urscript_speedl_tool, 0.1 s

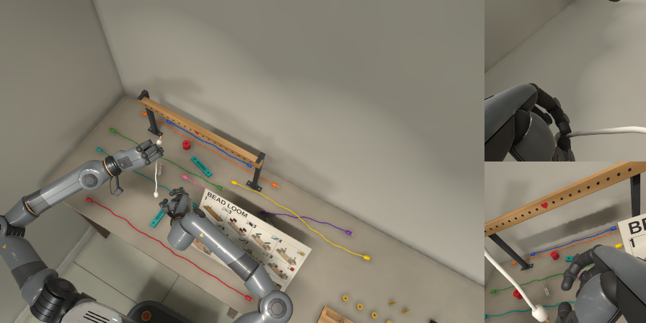R -182 1225 466, -71 55 45, 65 28 70, 6, tips 17 30 107, 25 62 109, 6 44 75, -13 40 67. L -194 1024 562, 61 25 75, -65 70 29, 0, tips 17 -37 108, 24 -50 109, 6 -45 63, -14 -43 56. Base. Camera 1465, 6 89 45, 100 -7 0

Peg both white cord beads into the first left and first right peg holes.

speedl(in_tool([0.001, 0.003, 0.003, -0.01, 0.02, -0.01]), a=5) # right
rq_move(238) # right
set_thumb([0.000, 0.000, 0.000]) # right
set_index([0.000, 0.000, 0.000]) # right
set_middle([0.000, 0.000, 0.000]) # right
set_ring([0.000, 0.000, 0.000]) # right
speedl(in_tool([-0.001, -0.007, -0.004, 0.02, 0.00, 0.02]), a=5) # left
rq_move(255) # left
set_thumb([0.000, 0.000, 0.000]) # left
set_index([0.000, 0.000, 0.000]) # left
set_middle([0.000, 0.000, 0.000]) # left
set_ring([0.000, 0.000, 0.000]) # left
set_base([0.000, 0.000, 0.00])
